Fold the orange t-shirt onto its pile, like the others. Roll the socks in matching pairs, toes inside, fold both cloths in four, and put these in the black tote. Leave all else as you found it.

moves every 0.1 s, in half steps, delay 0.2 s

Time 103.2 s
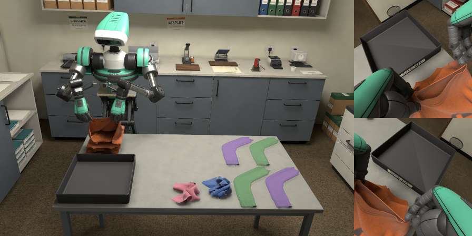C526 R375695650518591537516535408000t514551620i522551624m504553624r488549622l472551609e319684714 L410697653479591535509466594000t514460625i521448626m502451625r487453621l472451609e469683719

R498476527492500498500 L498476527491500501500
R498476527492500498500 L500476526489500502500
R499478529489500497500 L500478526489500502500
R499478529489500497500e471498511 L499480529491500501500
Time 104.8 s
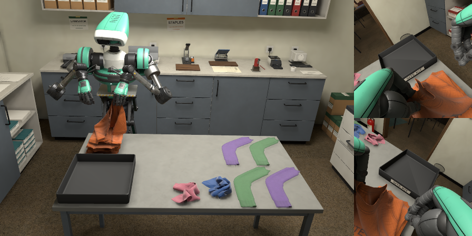C526 R374680673522597510518506402000t514552620i522550624m503553624r488550622l472552609e301686724 L409683676476597508510494599000t514460625i521448626m502451626r487453621l472451609e480689729

Rt501494501i499501501m500500501
Rt501492502i500502502
Rt500493502i500501501
Rm500501500
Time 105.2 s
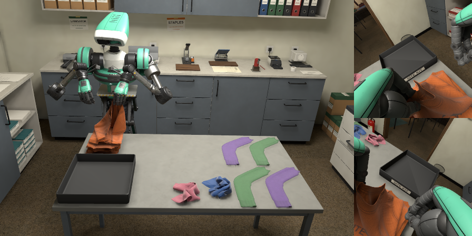C526 R374680674522597509518505402000t513548620i522552626m504553625r488551622l472553609e300686725 L409683676476597507510495599000t514460625i521448626m502451626r487453621l472451609e480690729

Rt500496501m500501500
hold
Rt501501499i500498499m500499499
Rt502513495i499492497m501496498
Rt504523489i498487494m501493497
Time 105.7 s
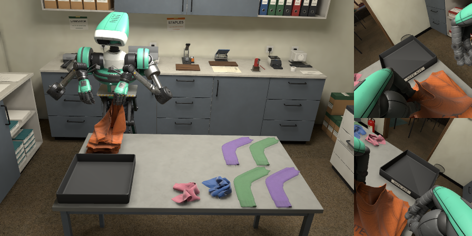C526 R374680674522597510518506402000t513543622i523553626m503554625r488551622l472553609e300686725 L409683676476597507510495599000t514460625i521448626m502451626r487453621l472451609e480690729

Rt503518492i498490495m501494498
Rt502507497i499495498m500497499
Rt501498500i499500500m500499499
Rt500494502i499502501m499500500
Rt500495501
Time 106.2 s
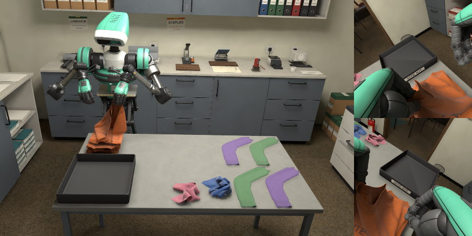C526 R374680674522597510518505402000t514548621i523552625m504553625r488551622l472553609e300686725 L409683676476597507510495599000t514460625i521448626m502451626r487453621l472451609e480690729

hold
Rm501500500
Rt502511496i499493497m501497498
Rt504522491i499487494m501494497
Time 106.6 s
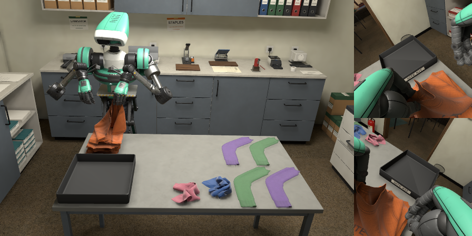C526 R374680674522597510518506402000t513543622i522553626m503553625r488551622l472553609e300686725 L409683676476597507510495599000t514460625i521448626m502451626r487453621l472451609e480690729

Rt504525488i499486493m501493496
Rt503514494i498492496m500495498
Rt501502499i497499500m500497499
Rt499492503i498505503m500499500
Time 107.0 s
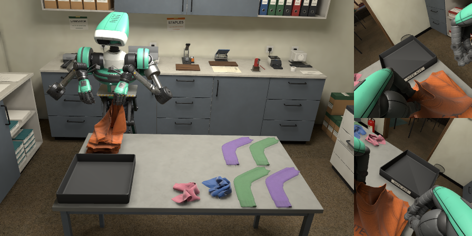C526 R374680674522597510518506402000t514550620i525549624m504553625r488551622l472553609e300686725 L409683676476597507510495599000t514460625i521448626m502451626r487453621l472451609e480690729

Rt500491503i500504502
Rt500492502i500503501
Ri500503501
hold
